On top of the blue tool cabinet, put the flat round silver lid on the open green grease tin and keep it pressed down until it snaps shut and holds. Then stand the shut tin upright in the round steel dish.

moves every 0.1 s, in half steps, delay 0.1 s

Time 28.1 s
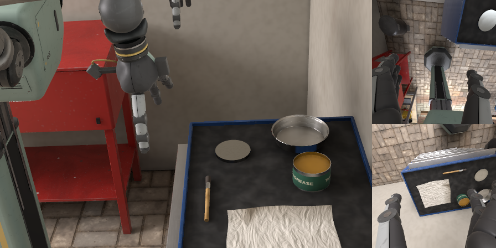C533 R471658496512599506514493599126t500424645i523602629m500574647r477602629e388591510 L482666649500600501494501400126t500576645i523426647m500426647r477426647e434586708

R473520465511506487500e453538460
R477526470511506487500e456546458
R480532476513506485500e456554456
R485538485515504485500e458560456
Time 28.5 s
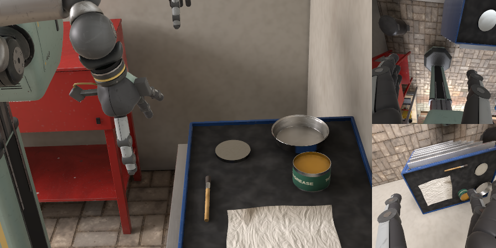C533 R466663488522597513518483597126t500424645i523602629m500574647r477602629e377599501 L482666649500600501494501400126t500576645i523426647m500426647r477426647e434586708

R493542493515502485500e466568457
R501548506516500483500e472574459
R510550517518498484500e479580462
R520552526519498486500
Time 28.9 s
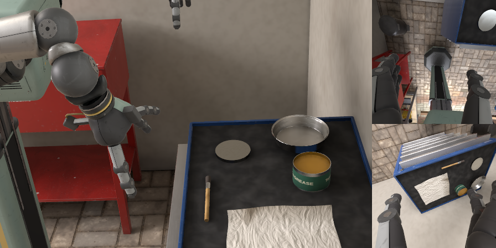C533 R465672487534591524516469594126t500424645i523602629m500574647r477602629e368615492 L482666649500600501494501400126t500576645i523426647m500426647r477426647e434586708

R527556535521500488500 L498500504
R532562545521500490500e513592471
R535566553522502496500e524596474
R540570566524502500500e540590482
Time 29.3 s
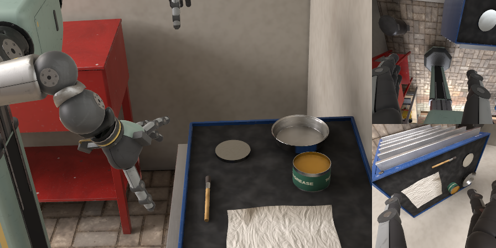C533 R471685494542583538512454588126t500424645i523602629m500574647r477602629e368633485 L482666649500600501494501400126t500576645i523426647m500426647r477426647e434586708

R545568578524502504500e549582486
R548564593521500508500
R549558603517496510500e570568498
R550552615515494511500e582558507
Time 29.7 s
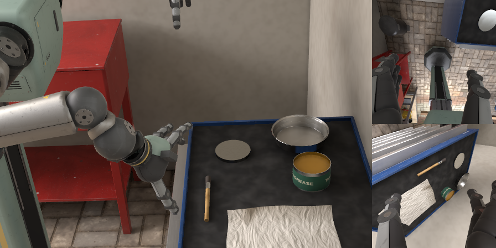C533 R482700511540576552514439578126t500424645i523602629m500574647r477602629e378651482 L482666649500600501494501400126t500576645i523426647m500426647r477426647e434587708

R549538621511492511500e589544514
R545532625507490511500e593536521
R541524624501490510500e594522527
R535516622497488508500e592504530
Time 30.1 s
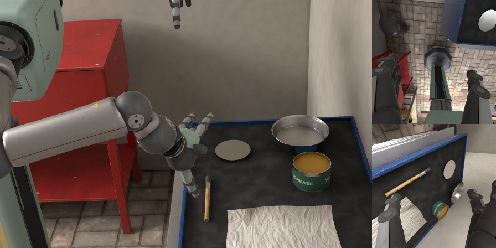C533 R493710537530574560515434573126t500424645i523602629m500574647r477602629e397662484 L482666649500600501494501400126t500576645i523426647m500426647r477426647e434586708

R527510617493488507500e591490534
R522506610487488507500e593480541
R519504602484488505500e586470546
R514502590482490502500e578462545
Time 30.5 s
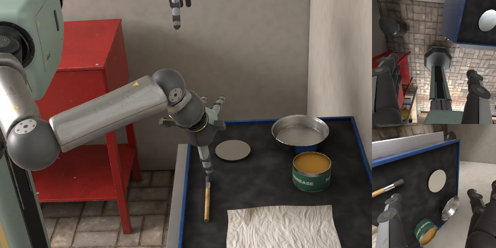C533 R500713562520579559512439578126t500424645i523602629m500574647r477602629e417660491 L482666649500600501494501400126t500576645i523426647m500426647r477426647e434587708

R511500577480492500500e570456547
R510498563476492498500e564452550 Le502502496
R509496553474494498500e558444551
R508496543474496496500e549446553
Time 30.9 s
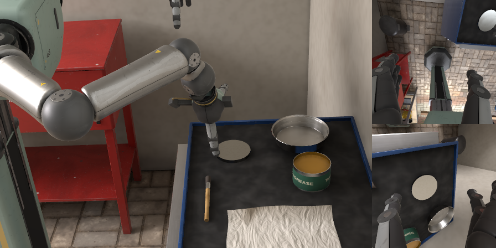C533 R504713579515587547507452587126t500424645i523602629m500574647r477602629e432650501 L482666649500600501494501400126t500576645i523426647m500426647r477426647e434586708

R511492531474498494500e540440550
R510494519474498494500e533440551
R511490511475500492500e526440549
R512488505477502492500e522450546
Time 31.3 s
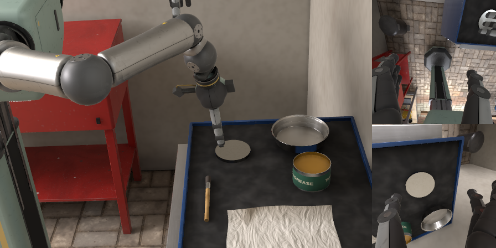C533 R507713586518594529504470595126t500424645i523602629m500574647r477602629e441637512 L482666649500600501494501400126t500576645i523426647m500426647r477426647e434586708

R512486499479502492500e516452544
R511486495481502492500e510454539
R511484493481502490500e509460537
R509486493483502490500e507466533
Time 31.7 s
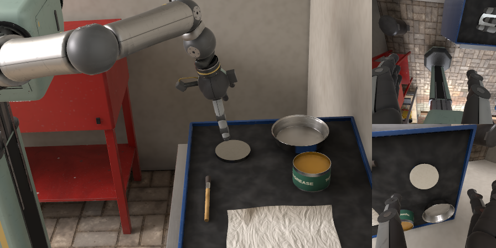C533 R510711585524596513504486599126t500424645i523602629m500574647r477602629e444626521 L482666649500600501494501400126t500576645i523426647m500426647r477426647e434586708

R509488491487502493500e505472529
R509488491488502495500e504476524
R505490492492502495500e502484518
R502492496494502495500e503490512
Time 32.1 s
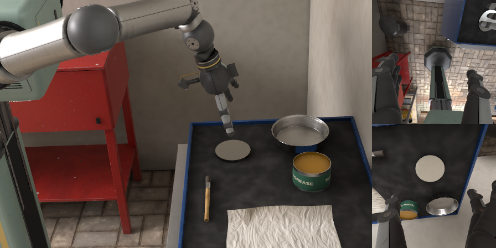C533 R513708583529596502505496600126t500424645i523602629m500574647r477602629e445619526 L482666649500600501494501400126t500576645i523426647m500426647r477426647e434586708

R500494498e503494510
hold
hold
hold
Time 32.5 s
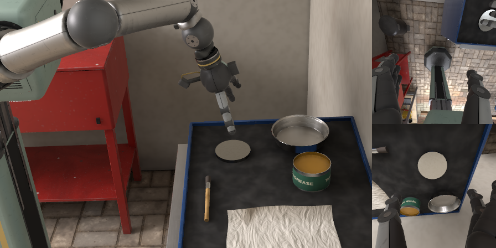C533 R513707582531595500505499600126t500424645i523602629m500574647r477602629e445618528 L482666649500600501494501400126t500576645i523426647m500426647r477426647e434586708

hold
hold
R494498501
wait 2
R498500500
R498512500t500504500m500496500
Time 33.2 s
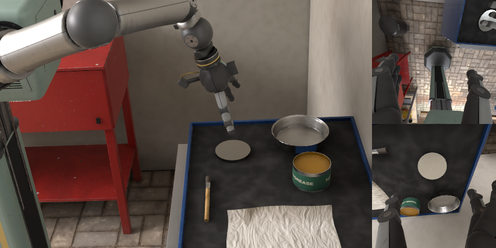C533 R513707582531595500505499600126t500424645i523602629m500574647r477602629e444618527 L482666649500600501494501400126t500576645i523426647m500426647r477426647e434586708

R498528502t500507500m500493500
R496552502t500510500m500490500
R496570502498500500500t500503501i500500501m500495501r500500501
R496578502t500513503i500498502m500480504r500498502
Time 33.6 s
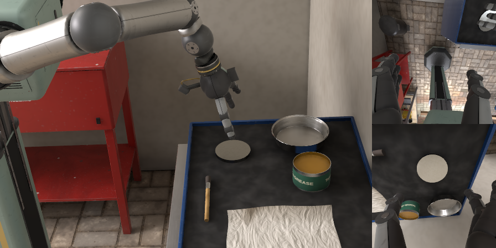C533 R513713582531595500505499600117t500431645i523602629m500566647r477602629e446621527 L482666649500600501494501400126t500576645i523426647m500426647r477426647e434586708

R498574502t500499499i500501500m500499499r500501500e519538508
R498566502t500501498m500501498e517534510
R496556502t500499498i500501499m500505497r500501499e514532505
R496540500t500502499m500500499e510526503
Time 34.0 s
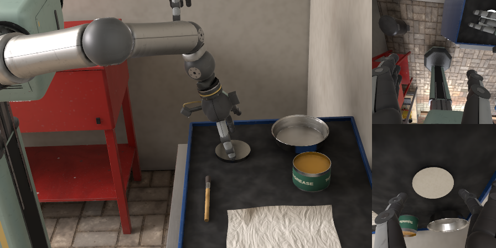C533 R513730582530595499506499600106t500435646i523603629m500559648r477603629e450629529 L482666649500600501494501400126t500576645i523426647m500426647r477426647e434586708

R498524500t500503501m500495501
R498512500t500512501i500495504m500483501r500495504
Rt500516502i500494505m500478501r500494505
Ri500494505r500494505
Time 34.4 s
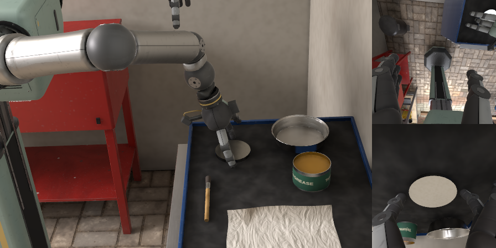C533 R513735583531595499505500600106t500434645i523602630m500559647r477602630e452632530 L482666649500600501494501400126t500576645i523426647m500426647r477426647e434586708

Ri500494505m500488501r500494505
Rt500511500i500494505m500492500r500494505
Rt500503500i500493505m500504500r500493505
R496510498i500497502r500497502
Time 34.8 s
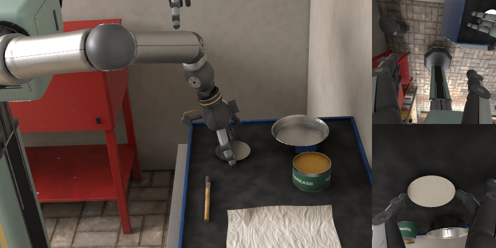C533 R513735583531595499505500600092t500440645i523594636m500550647r477594636e452632530 L482666649500600501494501400126t500576645i523426647m500426647r477426647e434586708

R496506500t500503500i500502498m500501500r500502498
R496506500t500504500i500502498m500497500r500502498
Ri500499500m500496500r500499500
Rt500508500i500496502m500493500r500496502
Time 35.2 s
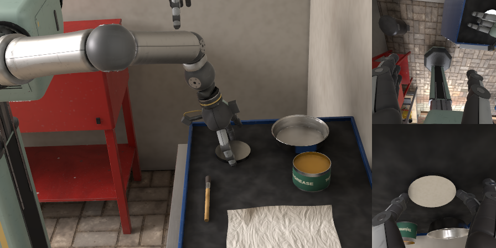C533 R513735583531595499505500600092t500441645i523592637m500551647r477592637e452632529 L482666649500600501494501400126t500576645i523426647m500426647r477426647e434586708

Rt500508501i500496503r500496503
hold
R496504500t500508501i500498502m500492501r500498502
R496496500
R496486500
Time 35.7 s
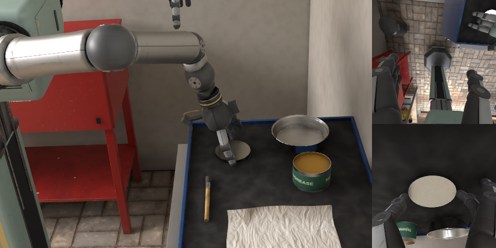C533 R513735583531595499505500600091t500442644i523588640m500551646r477588640e452632529 L482666649500600501494501400126t500576645i523426647m500426647r477426647e434586708

R498468500
R498450502
R498434502t500506500
R502426496t500505500m500496499e486460501
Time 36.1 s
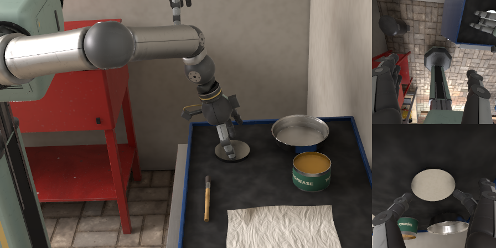C533 R513729582531595499505499600079t500448645i523588640m500544647r477588640e450629528 L482666649500600501494501400126t500576645i523426647m500426647r477426647e434586708

R517434488t500499500i500515489m500498499r500515489
R517464488t500502500m500496500
Rt500504500m500495500
Rt500505500m500495500
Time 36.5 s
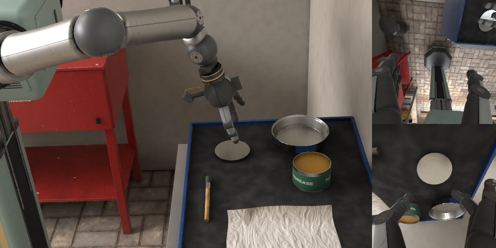C533 R515717580531595499505499600073t500450645i523598633m500541647r477598633e447623528 L482666649500600501494501400126t500576645i523426647m500426647r477426647e434586708

Rt500505500m500495500
Rt500504500i500501499m500495500r500501499
Rt500504500m500495500
Rt500501500m500507500
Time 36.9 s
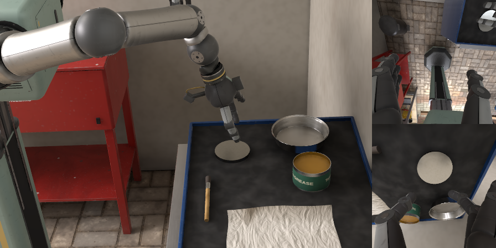C533 R516717580531595499505499600062t500455645i523602630m500535647r477602630e447623528 L482666649500600501494501400126t500576645i523426647m500426647r477426647e434586708

Rt500497500m500512500
Rt500492500m500515500
R498498500t500489500m500514500
Rt500488500m500512500
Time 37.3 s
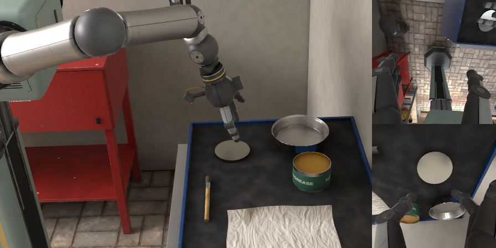C533 R516717580531595499505499600072t500454645i523601630m500544647r477601630e447623528 L482666649500600501494501400126t500576645i523426647m500426647r477426647e434586708

Rt500488500m500512500
Rt500487500m500512500
Rt500489499
Rt500493499m500505499
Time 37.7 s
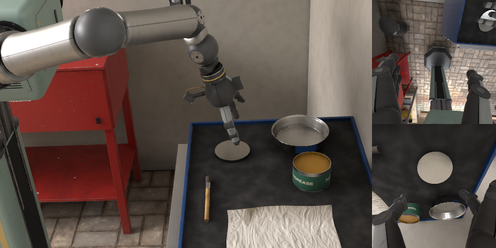C533 R516717580531595499505499600100t500441646i523601630m500559647r477601630e447623528 L482666649500600501494501400126t500576645i523426647m500426647r477426647e434586708

Rt500497499
Rt500499500
hold
hold
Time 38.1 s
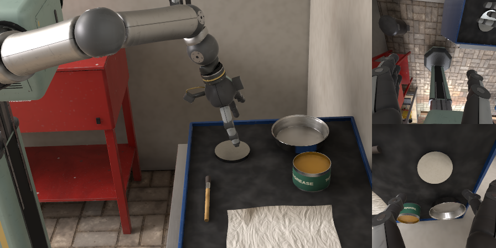C533 R516717580531595499505499600111t500435645i523601630m500564646r477601630e447623528 L482666649500600501494501400126t500576645i523426647m500426647r477426647e434586708

hold
R492510503t500501500m500499500
R487526507
R481546510
R479558512
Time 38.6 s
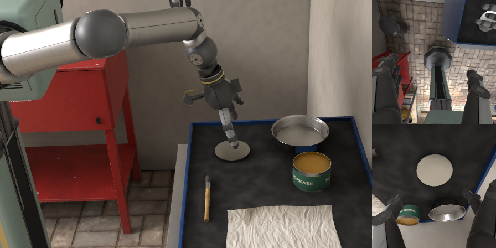C533 R514720581531595499506499600110t500435645i523601630m500563646r477601630e448624528 L482666649500600501494501400126t500576645i523426647m500426647r477426647e434586708

R485560509
R494552503t500501500m500498500
R496538500e509520507
R496526500t500506501i500500499m500490502r500500499e506512505
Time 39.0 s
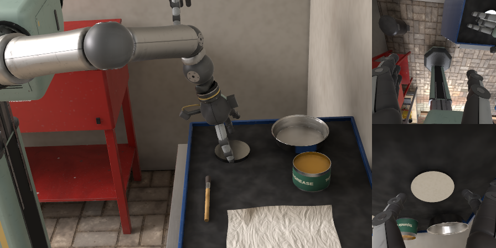C533 R512732583531595499505499600109t500436645i523601630m500562646r477601630e451631528 L482666649500600501494501400126t500576645i523426647m500426647r477426647e434586708

Rt500501500i500501499m500498500r500501499
R496506500t500502500m500497500
Rt500508502i500501499m500489501r500501499
Rt500514502i500497502m500481501r500497502
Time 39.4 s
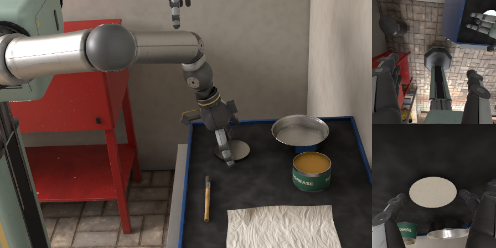C533 R512735583531595499505500600104t500436645i523600632m500558647r477600632e451632529 L482666649500600501494501400126t500576645i523426647m500426647r477426647e434586708

Rt500511501i500494505m500486501r500494505
Ri500494505r500494505
Ri500496503m500497500r500496503
Ri500499501r500499501
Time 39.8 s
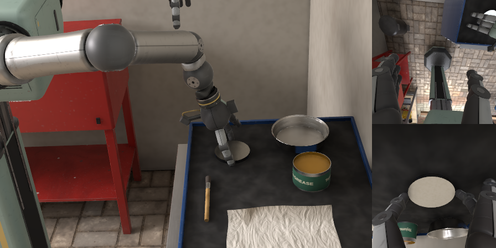C533 R512735583531595499505500600091t500441645i523593637m500550647r477593637e451632529 L482666649500600501494501400126t500576645i523426647m500426647r477426647e434586708

Rt500507500m500495500
Rt500507500i500501499m500494500r500501499
R496504502
R496498502
R496486502
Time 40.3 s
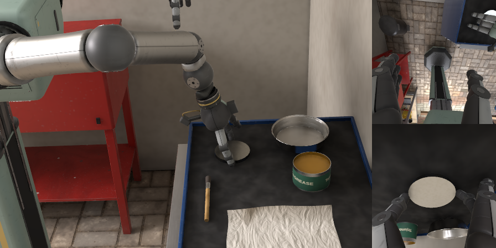C533 R512735583531595499505499600090t500442645i523590639m500550647r477590639e451632529 L482666649500600501494501400126t500576645i523426647m500426647r477426647e434586708

R498468500
R498450500t500507501i500504497m500492500r500504497
R498434500
R504424496e486460501
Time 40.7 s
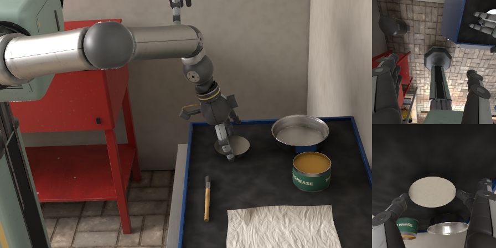C533 R512729583531595499505499600090t500443645i523589640m500550647r477589640e450629528 L482666649500600501494501400126t500576645i523426647m500426647r477426647e434586708

R524428484e486466499
R545444468e492480501
R564468454e500496504
R575488445500500500500e509508509
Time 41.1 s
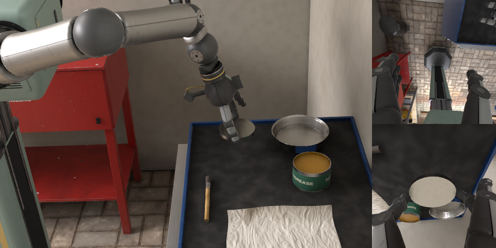C533 R517715579531595499505499600089t500443645i523590640m500550647r477590640e447622527 L482666649500600501494501400126t500576645i523426647m500426647r477426647e434586708

R578498441e515516513
R578498441500500498500e518516522
R578498441
R578496441
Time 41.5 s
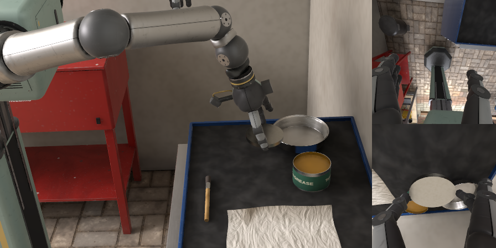C533 R534714566530595499505499600089t500443645i523590640m500551647r477590640e449624530 L482666649500600501494501400126t500576645i523426647m500426647r477426647e434586708

R577496445
R573498446e537548558
R562506455e537558562
R545516464e533560561
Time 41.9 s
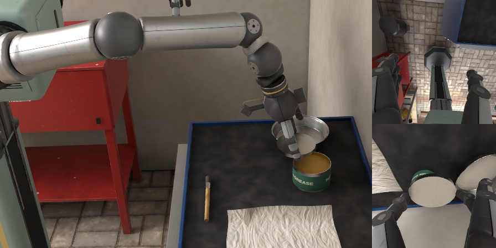C533 R551714553530595499505499600089t500443645i523590640m500551647r477590640e456631539 L482666649500600501494501400126t500576645i523426647m500426647r477426647e434586708

R524520480
R507522493
R498512498
hold
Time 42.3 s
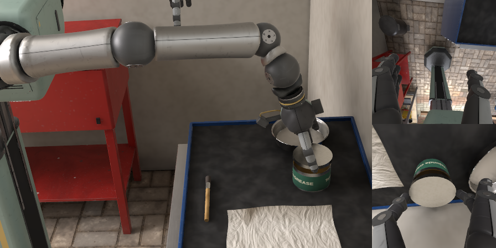C533 R558718549530595499505499600089t500443645i523590640m500551647r477590640e460640548 L482666649500600501494501400126t500576645i523426647m500426647r477426647e433586708

R494498499500500498500
hold
hold
hold
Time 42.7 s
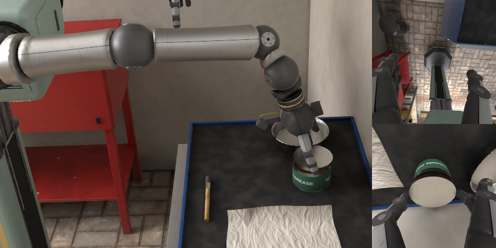C533 R558719548531595499505499600089t500443645i523590640m500551647r477590640e460640546 L482666649500600501494501400126t500576645i523426647m500426647r477426647e433586708

hold
R494498503
hold
hold
R494498499
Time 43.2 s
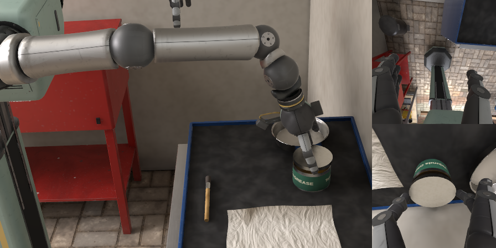C533 R558719549531595499505499600089t500443645i523590640m500551647r477590640e460640546 L482666649500600501494501400126t500576645i523426647m500426647r477426647e434586708

hold
hold
R493502505494500499500
R493506509486500501500
